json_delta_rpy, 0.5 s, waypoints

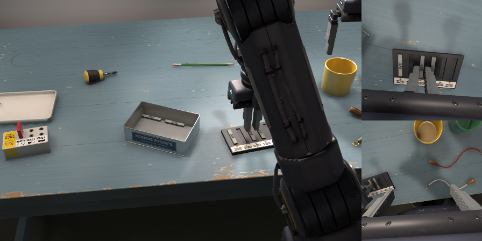R 435 37 1027, 0 0 -100, 0 -100 0, 110. L 386 261 857, 1 0 -100, 22 -98 0, 10. Camera -442 435 1557, 77 -1 -64, -3 -100 -2

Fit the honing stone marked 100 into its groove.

{"right": {"position": {"x": -0.3, "y": 0.1, "z": 0.2}, "rotation": {"roll": 0.1, "pitch": -0.1, "yaw": 0.0}}, "left": {"position": {"x": 5.6, "y": 42.5, "z": 37.9}, "rotation": {"roll": 0.0, "pitch": 0.1, "yaw": -38.2}, "grip": 0.00}}
